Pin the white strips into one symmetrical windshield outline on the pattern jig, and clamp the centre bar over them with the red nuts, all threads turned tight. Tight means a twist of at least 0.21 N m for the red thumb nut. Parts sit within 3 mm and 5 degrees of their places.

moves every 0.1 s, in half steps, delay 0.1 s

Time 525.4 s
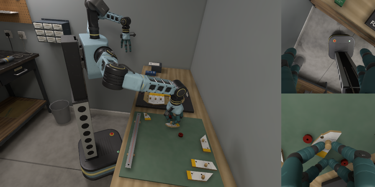C532 R556642418507599511419500558009t519488631i519513631m481507631r481493630e482570393 L475594590500600500539500408112t519566631i519434631m481434631r481566631e404531618

R557498643503446499500
R557498643503446499500
R555498643501446498500e597554572
R555498643501446498500e596546584
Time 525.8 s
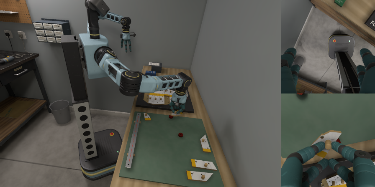C532 R566642443503599513404499529009t519488631i519513631m481507631r481493630e499581402 L475594590500600500539500408112t519566631i519434631m481434631r481566631e404531618

R555498641499444497500
R555498641501444498500
R555498641501446498500
R554498638501448498500
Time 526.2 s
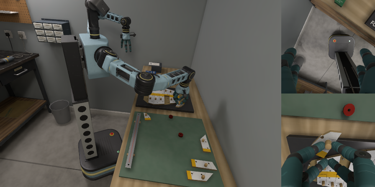C532 R576642467498599514400499497009t519488631i519513631m481507631r481493630e514587420 L475594590500600500539500408112t519566631i519434631m481434631r481566631e404531618

R549500627499452497500
R542506608499458497500
R531520582500468496500
R521532555502476496500
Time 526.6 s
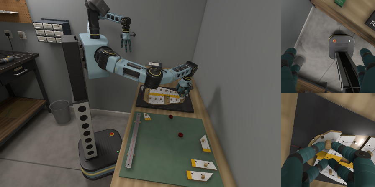C532 R584642486495599513404498472009t519488631i519513631m481507631r481493630e522588437 L475594590500600500539500408112t519566631i519434631m481434631r481566631e404531618

R513530530
R506522511501494498500
hold
hold
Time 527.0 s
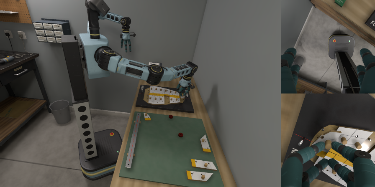C532 R587647493494599513408499462009t519488631i519513631m481507631r481493630e524589447 L475594590500600500539500408112t519566631i519434631m481434631r481566631e404531618

hold
hold
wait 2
R497500497
hold
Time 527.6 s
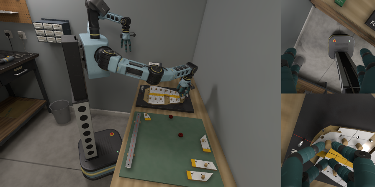C532 R587647493494599513408500462009t519488631i519513631m481507631r481493630e524589447 L475594590500600500539500408112t519566631i519434631m481434631r481566631e404531618

hold
hold
R498508499501502498500
R499518497502504496500
R499524497
